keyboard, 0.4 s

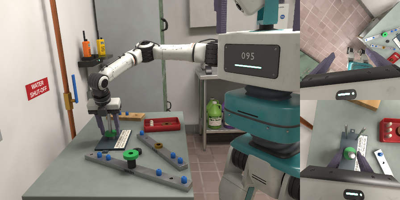R -198 414 1001, 3 94 35, 100 0 -9, 57. L 197 4 477, 0 100 1, -73 -1 69, 128. Base. Camera 459, -2 27 96, 100 6 0

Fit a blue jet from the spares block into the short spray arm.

R> a1 r9 s3 z9
